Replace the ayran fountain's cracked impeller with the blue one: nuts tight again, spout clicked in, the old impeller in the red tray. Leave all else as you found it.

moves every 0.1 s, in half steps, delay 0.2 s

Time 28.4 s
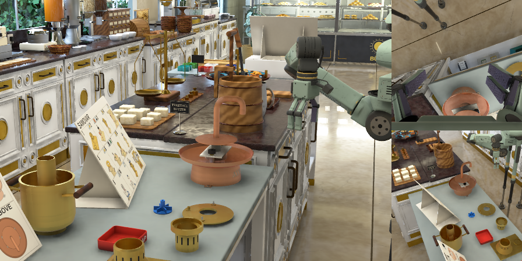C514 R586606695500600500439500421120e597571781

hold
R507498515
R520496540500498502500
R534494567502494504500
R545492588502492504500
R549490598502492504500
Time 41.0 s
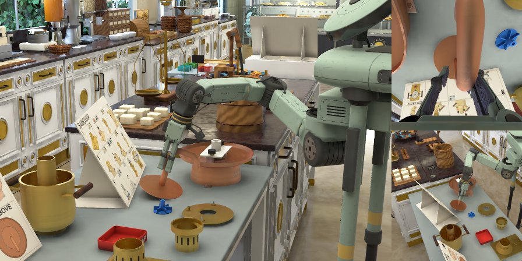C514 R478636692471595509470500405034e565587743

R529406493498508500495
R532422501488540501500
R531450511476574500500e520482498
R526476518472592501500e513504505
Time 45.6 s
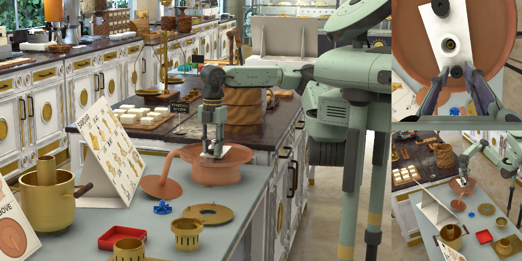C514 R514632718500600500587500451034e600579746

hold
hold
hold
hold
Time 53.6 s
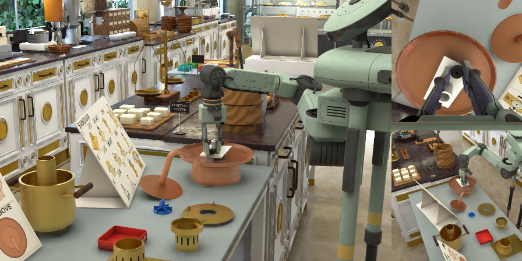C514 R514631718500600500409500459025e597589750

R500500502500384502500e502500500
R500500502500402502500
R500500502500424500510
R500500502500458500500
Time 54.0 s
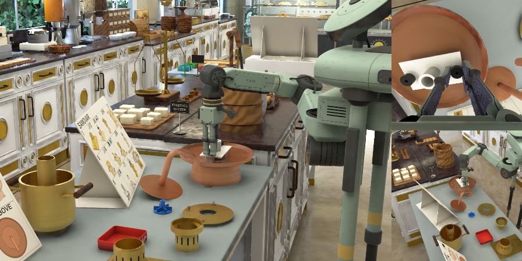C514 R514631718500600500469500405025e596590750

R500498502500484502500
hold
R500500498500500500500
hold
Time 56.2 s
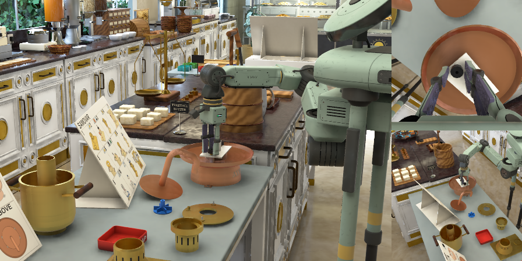C514 R514631718500600500470500595035e599580747

R498500500500616500500e500498500
R498500500500614500500e498502500
R500500500500618500500e498502500
R500500500500618500500e500502502
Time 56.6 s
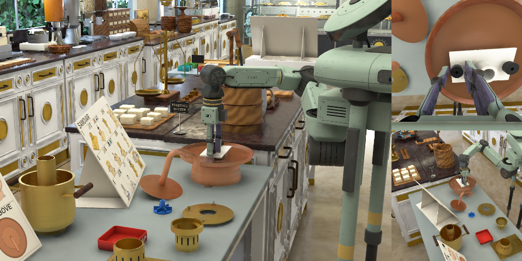C514 R514631718500600500556500583035e599580747

R500500502500618500500e498504502
R500500502500616500500e500496498
R500500500500616500500e498502500
R500500500500602500500e500498498
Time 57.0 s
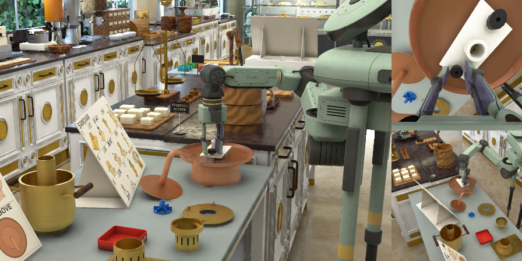C514 R514631718500600500600500497035e599581747

R500500500500576500465
R500500500500542500500
R500500500500504500500
R500500500500452500500
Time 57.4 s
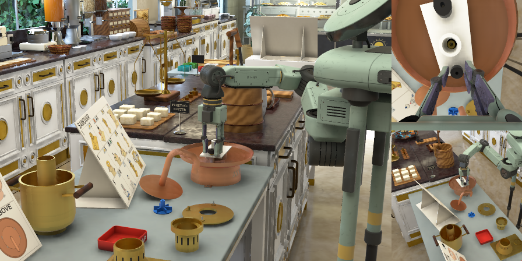C514 R514631718500600500583500444030e600578746

R500500500500408500500e488546519
R500500500500386500500
R500500498500382500500
R502500498500384500500e494516505
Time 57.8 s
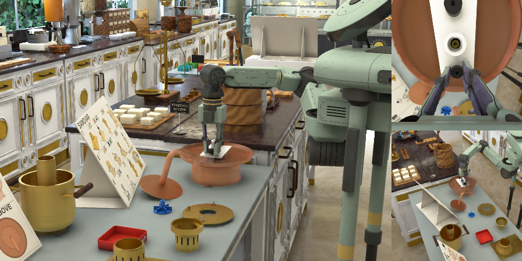C514 R514631718500600500599500487025e597586749

R502500498500384500500
R502500500500382500500e500500500
R502500500500384500500e502494498
R502500500500380500500e502494498
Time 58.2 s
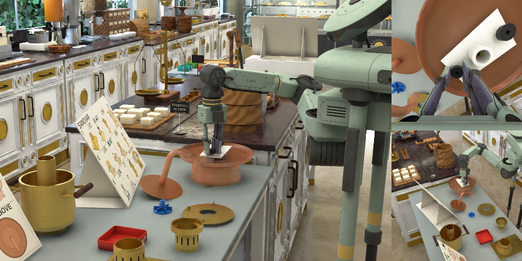C514 R514631718500600500573500568025e596589750

R502500500500384500500e504492498
R504500500500384500500e502500500
R504500500500382500500e502502500
R504500500500384500500e500506502
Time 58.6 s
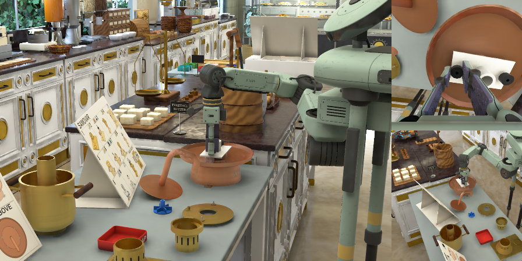C514 R514631718500600500491500600025e597589750

R502500502500382500500e502498500
R502500502500384500500e502498500
R502500502500382500500e504494498
R502500502500382500500e500502500
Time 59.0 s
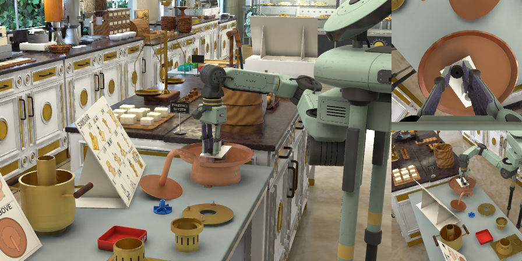C514 R514631718500600500417500556025e597589750

R502500502500382500500e502500500
R502500502500380500500e502498500
R502500502500384500500e502504502
R500500502500382500500e500504502
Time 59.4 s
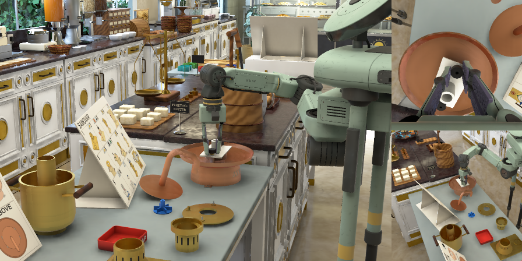C514 R514631718500600500405500470024e597589750

R500500502500384500500e498502500
R500500502500404500500
R500500502500424500510
R500500502500456500500
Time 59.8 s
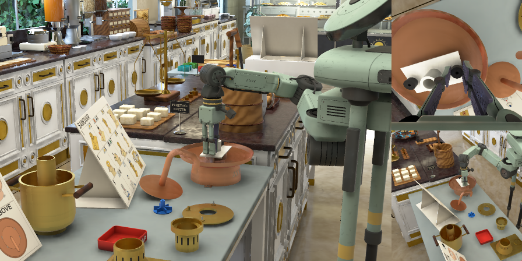C514 R514631718500600500461500408024e596590750

R500500500500492500500
R500500498500546500500e510478495
R500500500500594500500
R502498500500614500500
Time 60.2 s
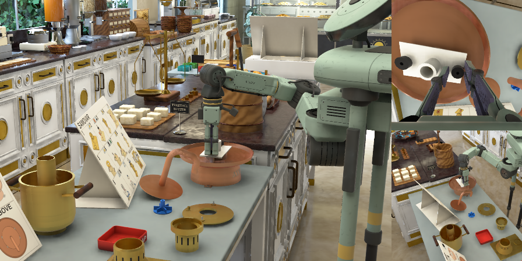C514 R514631718500600500473500404035e596591751

R502500500500616500500
R500500498500618500500
R500500500500616500500e507478491
R500498500500614502500e502504502
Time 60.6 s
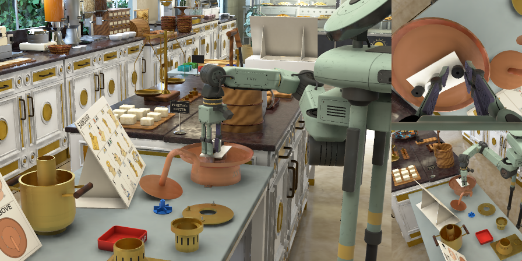C514 R514631718500600500413500451035e599580747

R500500500500618502500e504500500
R500500498500616500500e500500500
R500500498500618500500e500498498
R498500500500618500500e500500500
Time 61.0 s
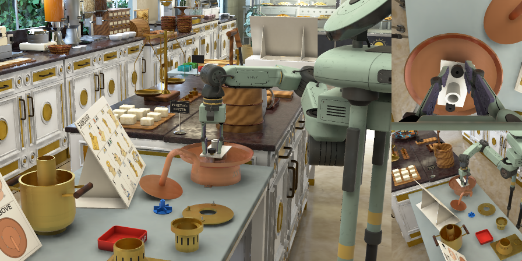C514 R515631718500600500407500536035e599580747

R500500500500618500500e498510504
R500500500500618500500e500502502
R500500500500618500500e500500500
R500500500500616500500e500500500
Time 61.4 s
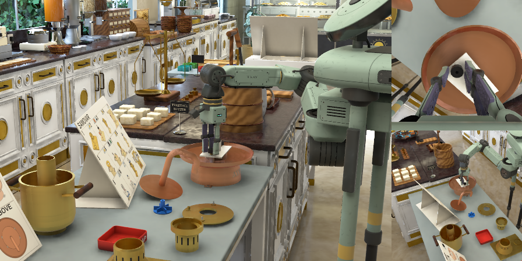C514 R514631718500600500470500596035e599581747

R498500500500618500500e500496498
R498500500500618500500e500500500
R500500500500618500500e502494498
R500500500500618500500e500500500
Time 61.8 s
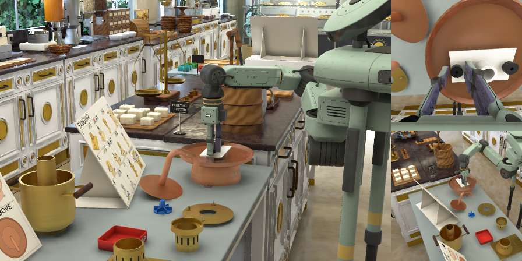C514 R514631718500600500556500583035e599580747

R500500500500618500500e498510504
R498500502500618500500e500502502
R498500502500612500500e498502502
R500500500500600500500e502498500
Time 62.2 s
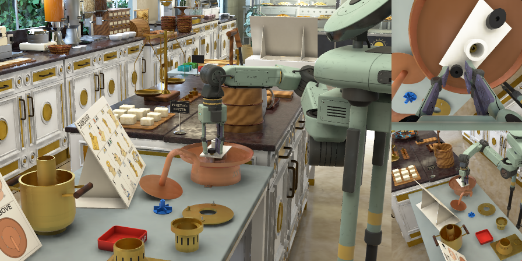C514 R514631718500600500600500508035e599580747

R500500500500580500465
R502500500500542500500
R502500500
R500500500500498500500
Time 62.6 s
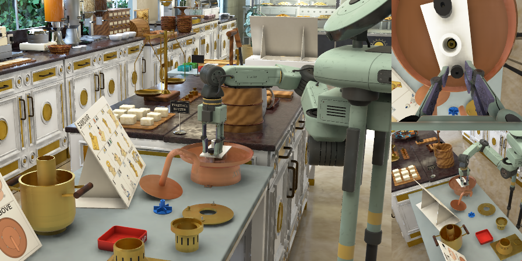C514 R514631718500600500583500444032e600578746

R500500500
hold
hold
hold
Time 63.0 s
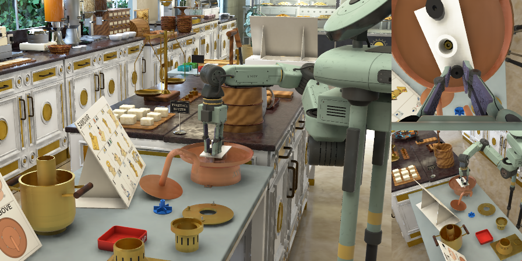C514 R514631718500600500582500443025e600578746

hold
R500500500500452500500
R500500500500404500500e488548519
R500500498500388500500
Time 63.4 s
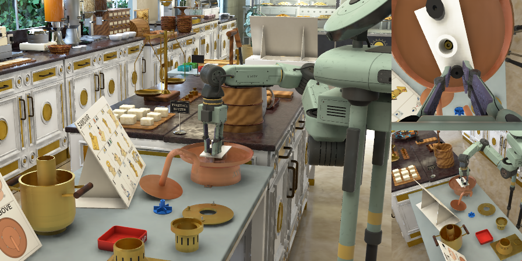C514 R514631718500600500585500448025e599580747

R500500498500384500500
R500500498500382500500e493520507
R502500498500382500500e498502500
R502500498500380500500e502494498
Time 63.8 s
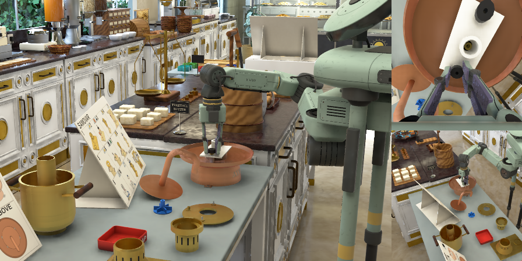C514 R514631718500600500595500530025e596589750

R502498498500380500500e498502500
R502498500500384500500e498502500
R504498500500384500500e504498500
R504498500500384500500e502500500
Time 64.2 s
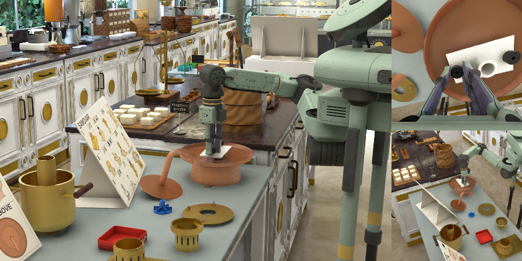C514 R514631718500600500535500594025e596589750

R504498500500382500500e504492498
R504498500500380500500e502504502
R504500502500382500500e502500500
R504500502500382500500e502502500
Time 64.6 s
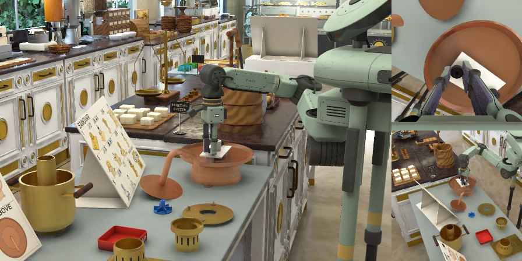C514 R514631718500600500449500586025e596589750

R502500502500386500500e504498500
R502500502500382500500e504492498
R502500502500382500500e504498500
R502500502500382500500e502504502
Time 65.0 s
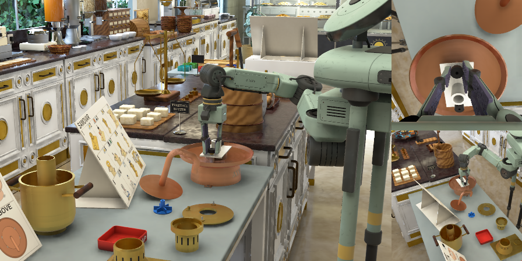C514 R514631718500600500401500514025e597588750

R502500502500384500500e500506502
R500500502500382500500e504496500
R500500502500386500500e502504502
R500500502500406500500
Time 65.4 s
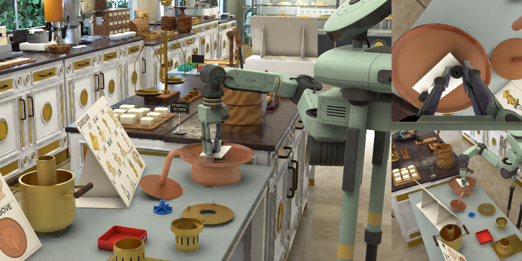C514 R514631718500600500436500423025e597588750

R500500502500426500510
R500500502500456500509e500506502
R500500502500490500500e508482495
R500498500500546500500e513466491
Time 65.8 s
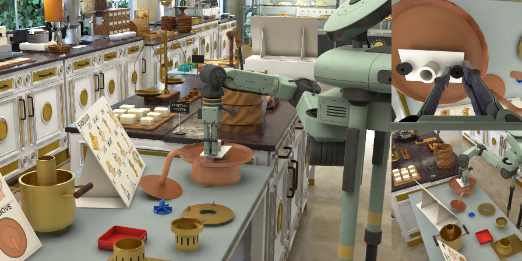C514 R514631718500600500485500401029e596592751

R500498498500594500500
R502500500500612500500
R502500500500616500500
R500500500500618500500e509478491
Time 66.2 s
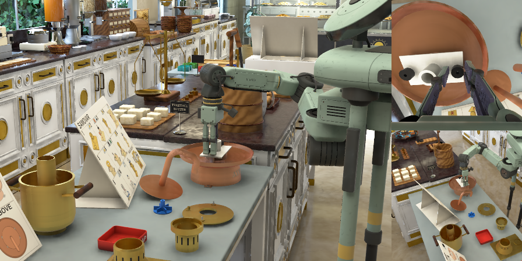C514 R514631718500600500435500424034e598583748

R500500498500618502500e506498499
R500500500500618502500e500506502
R500500500500618500500e502494498
R500500498498618500500e500500500
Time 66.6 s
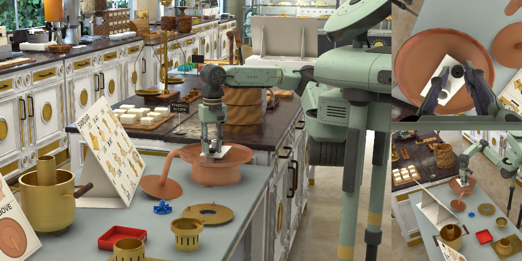C514 R514631718500600500400500492034e599581747

R500500498500618500500e500500500
R500500500500614500500e500500500
R498500500500618500500e496508504
R498500500500618500500e500500500
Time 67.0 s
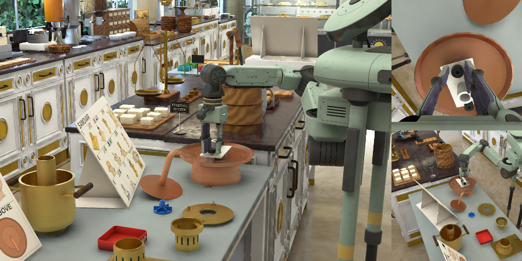C514 R514631718500600500432500573034e599580747

R498500500500618500500e500500500
R500500500500616500500e500500500
R500500500500618500500e502494498
R500500500500616500500e500500500
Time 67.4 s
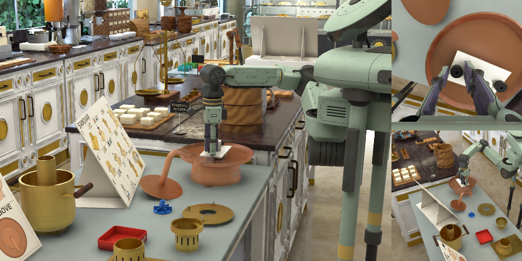C514 R514631718500600500515500599034e599580747

R500500500500618500500e498504502
R500500500500616500500e498506502
R500500500500620500500e496504500
R498500502500618500500e500496498
